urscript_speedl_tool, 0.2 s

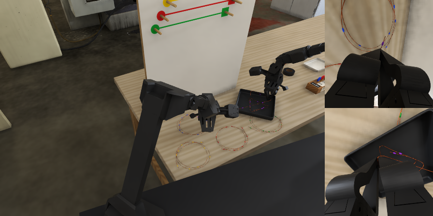R 468 675 784, -2 100 -4, -59 -4 -81, 1. L 144 656 654, 2 84 55, 7 -55 83, 0. Camera 1476, -3 67 74, 100 5 0

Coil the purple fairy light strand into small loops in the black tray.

speedl(in_tool([-0.008, -0.020, 0.031, 0.01, -0.04, 0.32]), a=5) # right
rq_move(251) # right
speedl(in_tool([-0.006, -0.004, 0.027, 0.01, 0.01, -0.01]), a=5) # left
rq_move(255) # left
